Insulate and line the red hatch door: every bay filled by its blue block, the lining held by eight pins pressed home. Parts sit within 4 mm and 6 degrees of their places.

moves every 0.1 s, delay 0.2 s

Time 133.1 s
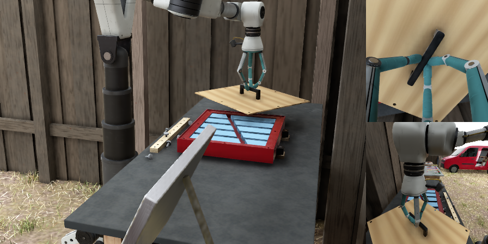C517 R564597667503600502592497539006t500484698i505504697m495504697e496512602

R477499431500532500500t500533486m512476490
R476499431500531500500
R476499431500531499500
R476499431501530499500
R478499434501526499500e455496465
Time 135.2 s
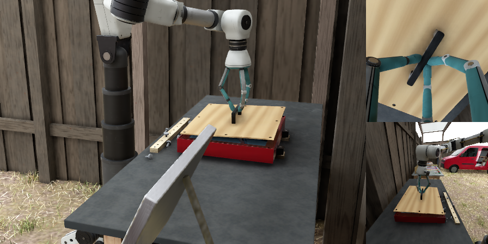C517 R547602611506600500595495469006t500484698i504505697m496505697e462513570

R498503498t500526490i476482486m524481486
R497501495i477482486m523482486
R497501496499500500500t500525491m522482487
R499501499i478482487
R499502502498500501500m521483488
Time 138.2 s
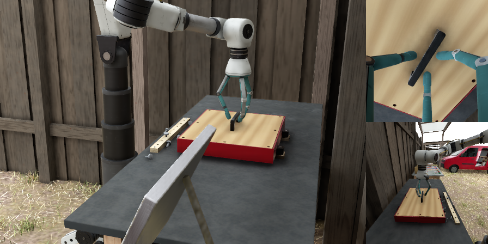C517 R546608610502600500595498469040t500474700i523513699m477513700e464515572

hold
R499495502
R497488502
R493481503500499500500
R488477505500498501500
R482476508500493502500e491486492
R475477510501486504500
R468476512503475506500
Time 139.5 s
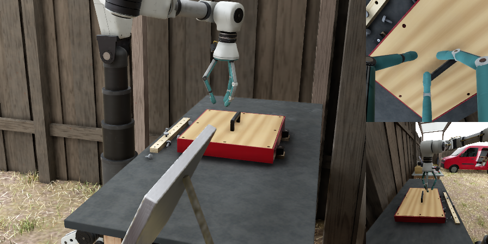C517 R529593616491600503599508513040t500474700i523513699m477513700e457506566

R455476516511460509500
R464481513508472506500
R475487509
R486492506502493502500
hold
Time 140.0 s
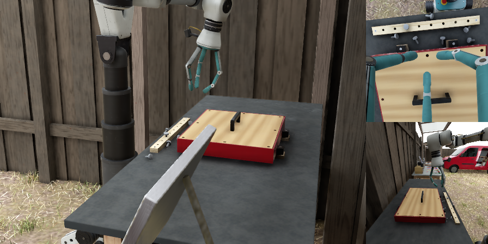C517 R509583623477597508574512566040t500474700i523513699m477513700e452502564

hold
R499499502
hold
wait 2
R495499500t500505500i496498501m505497500
R490500498499501499500
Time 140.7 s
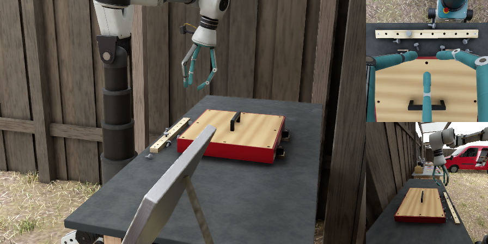C517 R507582623476597508573513567040t500474700i523513699m477513700e452502564

R481511495498503497500t500501500i499500500m501499500
R472525492496506494500t500507498i492495497m508495497
R463544488494510490500t500501500i499499500m501500500
R456557486493514486500
R453564487493516485500
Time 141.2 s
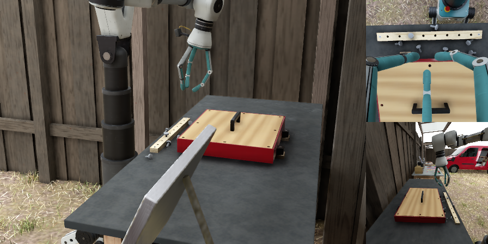C517 R502587621480598506576512564023t500481699i516509698m485509698e442504561

R456562489494515485500
R465552492496511489500
R477539495498506493500e469506499
R487523498e484502500
R495511500499501498500
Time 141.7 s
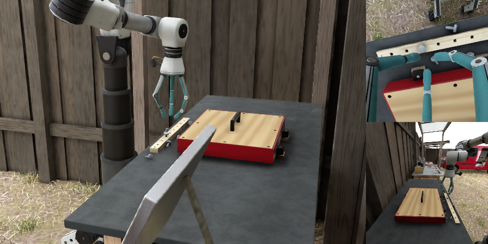C517 R487611615498600501588502548029t500479700i518510700m482511700e421512559

hold
R499500501
hold
hold
R500506501
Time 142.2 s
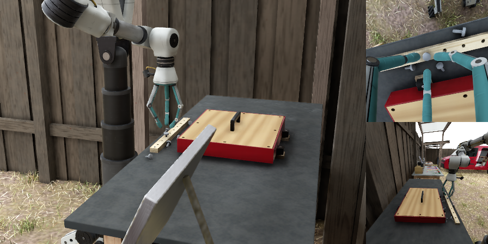C517 R485616614500600500589500546029t500479700i518510700m482511700e419513559

R500513501
R500516501
R499516501
R500514501
R499512501
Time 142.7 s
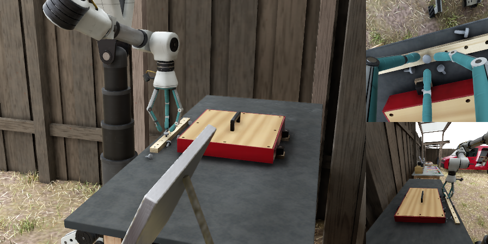C517 R485621614500600500589500546029t500479700i518510700m482511700e420515559

hold
R500503501
hold
hold
hold
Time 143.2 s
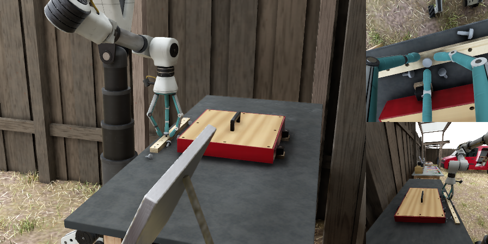C517 R485624614500600500589500547029t500479700i518510700m482511700e421516560

Rt500503500i497498500m502498500
Rt500505500i495497500m504497500
Rt500505500i495497500m504497500
Rt500505500i496498500m505497500
Rt500508497i490494496m510494496
Rt500502500i498499500m502499500
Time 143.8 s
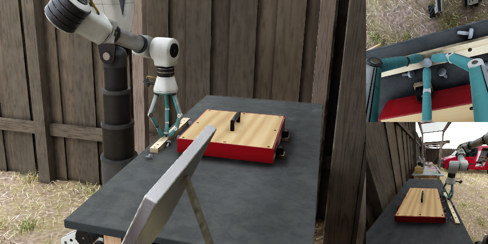C517 R485624614500600500589500546016t500486700i512507700m488507700e421516560

Rt500505499i493496498m507496498
Rt500511496i486492494m514492494
Rt500515494i481489492m518489492
Rt500511496i485491494m514492494
Rt500510497i487491495m513492495
hold
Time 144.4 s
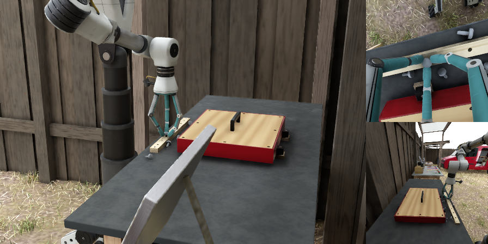C517 R485624614500600500589500546012t500488699i511507699m489506699e421516560

R499498501i486491494
R499492501t500510497
R500484501t500509497i487492495m512492495
R504473500
R510463498
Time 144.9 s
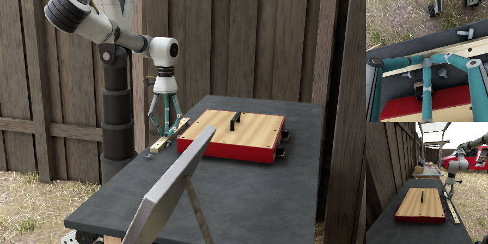C517 R485623614500600500589500546013t500487699i511506699m489507699e420515559

R519453495i488493495
R527446492
R525450493
R522458495
R527470496e516487499
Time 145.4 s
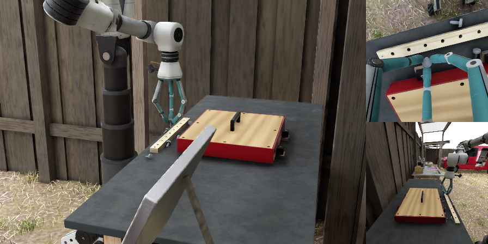C517 R492605611501600500589500546013t500487699i511507699m489506699e422509558

R538479495
R557487494
R573493492
R584496490
R590497489i487492495e567503520
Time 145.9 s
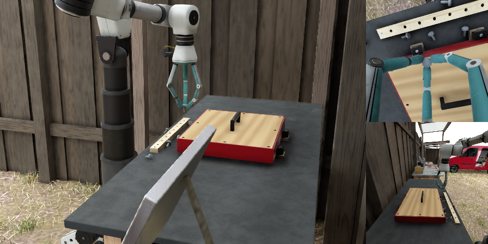C517 R506597609500600500589500547013t500487699i511507699m489506699e435507559

R592497489e567501524
R592498489e567501529
R590498489e566502534
R587499490e564503539
R578501491e560504541
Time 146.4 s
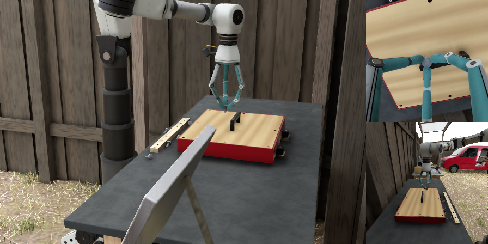C517 R543596604499600500588501547013t500487699i511506699m489506699e463508570

R568506492
R554513493
R542518494
R528523496
R517523498
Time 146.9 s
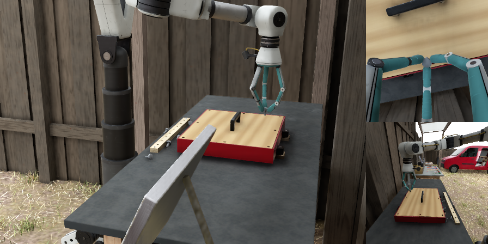C517 R572599601499600500588500547013t500487699i511506699m489506699e484510586

R508517499
hold
hold
hold
R499499502500500500500
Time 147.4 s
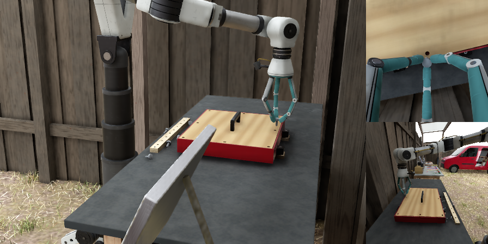C517 R578606600500600500588500547013t500487699i511506699m489506699e488514591

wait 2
R497502503500500501500i488491495m511492495
R496505504501500501500
R496507504
R497507503
R498507503t500510497i487491494m512492495
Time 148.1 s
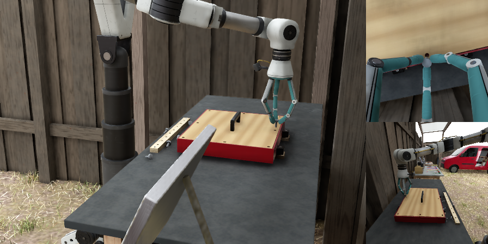C517 R577608600499600501588500547013t500487699i511506699m489506699e488515592

R499507502i486491494
R499507502
R499507501
R499510501i487492495
R499512501
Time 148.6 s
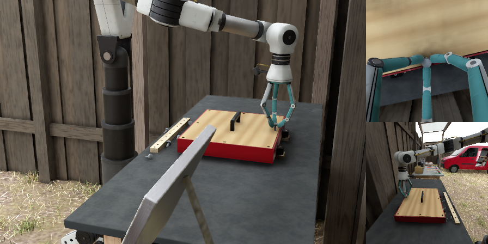C517 R577612601499600501588500547013t500487699i511506699m489506699e488517593

R499511501
R498508502
R498503501
R498500501t500511496i486491494m513491495
R498499501
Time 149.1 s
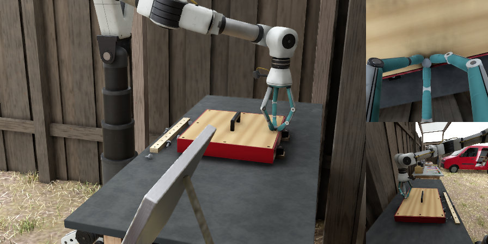C517 R577614601499600501588500547012t500487699i511506699m489506699e488518594

hold
Rt500512496i485490493m515490494
Rt500513496i484489493
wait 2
Rt500506498i492495497m508495497
Rt500499500i500500501m501500500
Ri501500500m499500500
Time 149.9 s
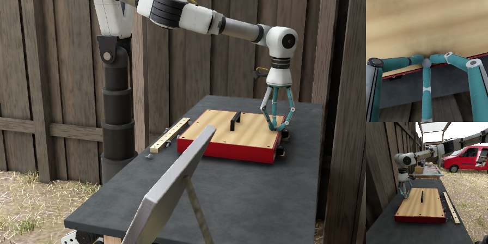C517 R577614601499600501588500547015t500486699i512507700m488507699e488518593

Rt500498500i501500500m499500500
Rt500498500i502501500m498501500
Rt500497500i502501500m498501500
Rt500496500i506503500m494503500
Rt500496500i507504500m494503500
Ri507504500m494504501
Rm495503501
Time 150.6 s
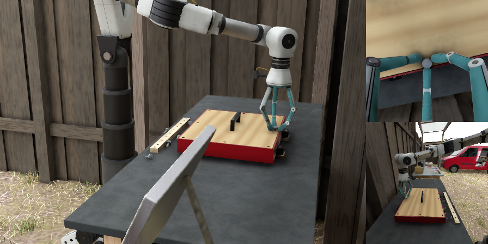C517 R577614600499600501589500547023t500481699i515509699m485509699e488518593

Ri503501501m499501501
Rt500503500i496498500m505497499
R499496502t500509498i488493497m514492496e503496501
R499490502t500515495i480488493m520488492
R499484502499500499500t500495501i503502501m498501500
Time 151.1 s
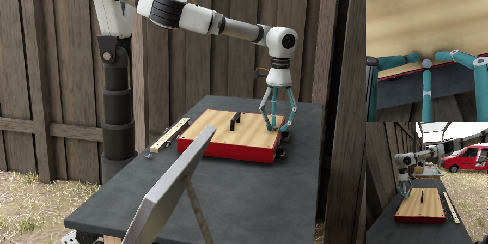C517 R577614601499600501588500547022t500484698i515509698m484510699e488518593

R499479501t500491503i508504503m492504503
R499480501t500491503i509505503m492505503
Rt500498501i503502501m497501501
Rm501500500
Rt500501499i499499499
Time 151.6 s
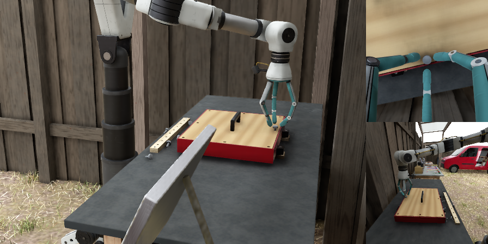C517 R577608600500600500589500547032t500478700i519511700m481511700e487514591

Rt500501499
hold
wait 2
R500499501t500505500i496498500m506496499
Rt500511500i491495500m510494499
R501500501t500511500i490495500
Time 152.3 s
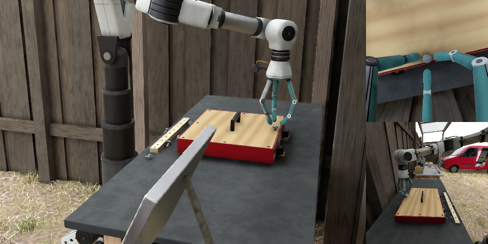C517 R577608601500600500588500547026t500481699i518510699m483510700e487514591

Rt500507498i490495497m510494497
R500500501t500501500i499500500m500500501
R500501501t500503499i496498499m503498499
R499503501t500514495i484491493m515491493
R499505501t500500501i500499500m501499500
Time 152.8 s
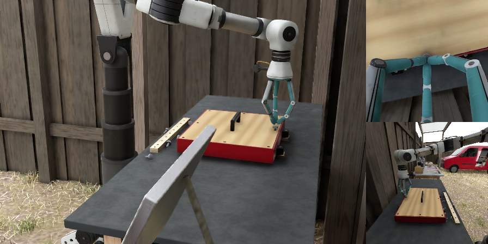C517 R578609601500600500588500547003t500492699i507504698m493504699e488515592

R498506501t500500501i499499500m502499500
R498507501t500497502i503501502m498502502
R498510501
R498515501
R498519501i502502501m499500500
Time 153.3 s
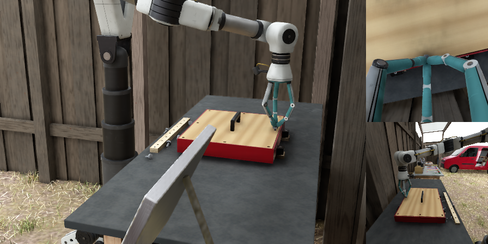C517 R578611600500600500588500547002t500493699i506503698m493504700e488516592

R498524501i502502502
R498524501t500498501
R498518501t500495502i503501503
R498511501
R498504501t500499501i499500501m504498499
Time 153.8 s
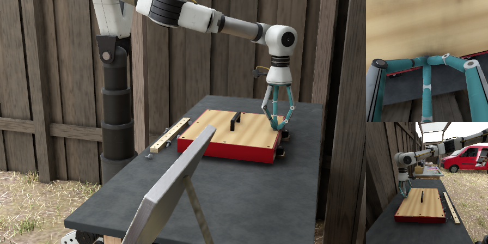C517 R578613600501600500588499547002t500494698i506503698m493504700e489518594

R497502501t500504499i494497498m509495496
R497502501t500507497i490494496m512493494
Rt500503499i494497498m508495496
Rm508495497
hold
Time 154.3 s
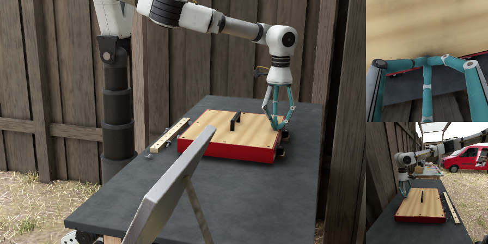C517 R578613600500600500589500547000t500495697i504503697m494504699e488517593

hold
R497493502t500501500i497498499m506496498
R497482502t500494501i504502500m498500499e500489495
R498467502t500487501i511506501m491505500
R499456501t500487502i512507502m488507501
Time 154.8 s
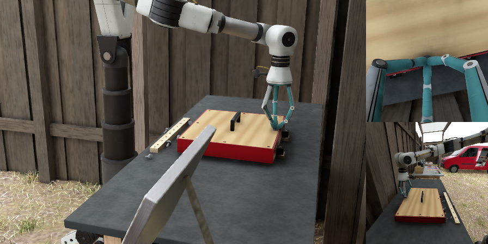C517 R577612600500600500588500547001t500493698i506503698m494503699e488517592

R499457501t500492501m490506501
R499464501i504502501
R499477502t500499500
R499487502
hold
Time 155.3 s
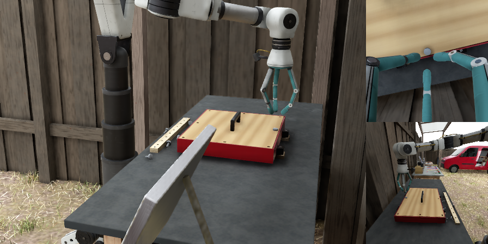C517 R577597600500600500589500547029t500479700i518510700m482511699e486509589

hold
hold
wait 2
B500497500
B500486500
B500472500
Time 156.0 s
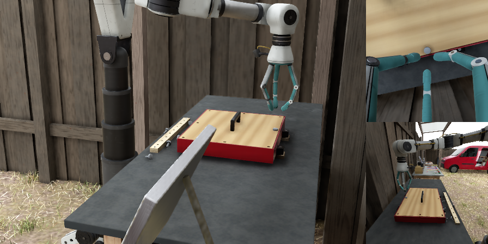C517 R577596600500600500588500547029t500479700i518510700m482511699e486509588

B501458501
B501448501
B501443501
B500443500
R499498501 B500447500
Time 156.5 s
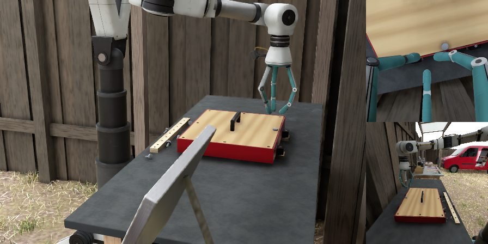C517 R571596583500600500588500547029t500479700i518510700m482511699e478509566

B501455501
B501467501
B500480500
hold
hold
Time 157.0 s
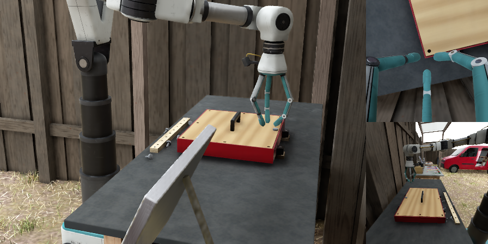C517 R562596557500600501588499547029t500479700i518510700m482511699e472509547

hold
hold
hold
hold
hold
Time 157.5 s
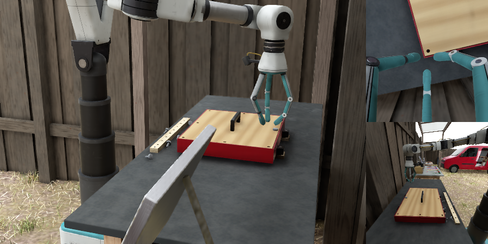C517 R563596560500600500588500547029t500479700i518510700m482511699e472509547

hold
hold
hold
hold
hold
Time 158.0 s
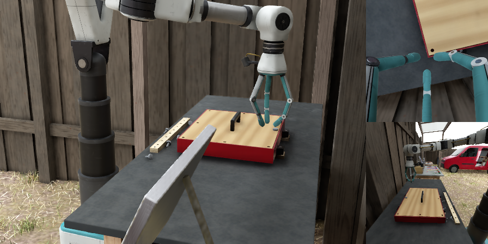C517 R562596558500600500588500547029t500479700i518510700m482511699e472509546

hold
R495493502
R490489502
R479489503
R468494504501500502500
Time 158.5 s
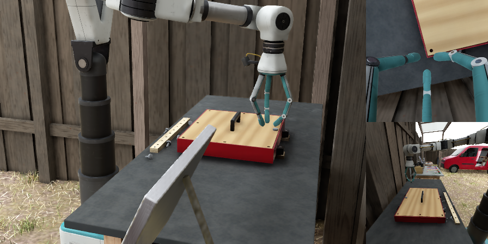C517 R562595559500600500588500547029t500479700i518510700m482511699e471508545

R454503506502500504500
R443511507504500506500
R433519508505500508500e460507471
R426523508506500509500e459508472
R423526509506500510500e459509475
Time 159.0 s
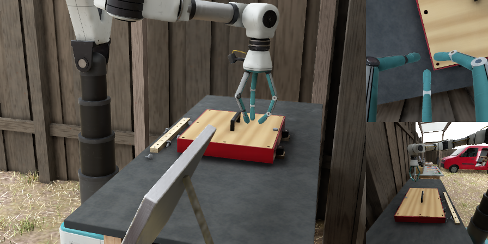C517 R546596560496600503588502547029t500479700i518510700m482511699e459509535

R422527510507501511500e457510477
R422527510507501511500e458510480
R422527510507500511500e458509482
R421528510507500511500e458509484
R422528510506500510500e459509486
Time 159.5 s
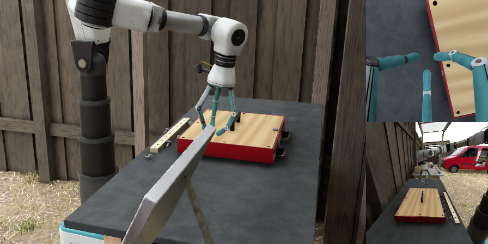C517 R512607564482598512588511547029t500479700i518510700m482511699e442513525

R428527509505500509500e461508488
R437525509504500507500e464507490
R451522508e474506494
R466518507
R480512504
